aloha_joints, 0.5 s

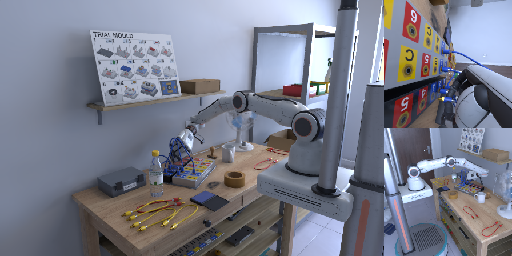R joints 12 76 44 -88 -112 28, 769 84 82, 43 65 -63, -82 57 3, 0, tips 22 52 153, 26 80 156, 9 64 89, -14 61 80, -31 59 72. Torso joints 555. Base. Camera -311 1085 641, 65 -71 -25, -74 -67 0
[0.205, 1.329, 0.764, -1.544, -1.961, 0.482, 0.00, 0.022, 0.052, 0.153, 0.026, 0.080, 0.156, 0.009, 0.064, 0.089, -0.014, 0.061, 0.080, -0.031, 0.059, 0.072, 0.555, 0.000, 0.000, 0.000]

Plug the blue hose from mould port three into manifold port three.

[0.208, 1.359, 0.726, -1.516, -1.993, 0.517, 0.00, 0.029, 0.080, 0.137, 0.032, 0.052, 0.137, 0.009, 0.064, 0.089, -0.015, 0.060, 0.080, -0.030, 0.059, 0.072, 0.554, 0.000, 0.000, 0.000]
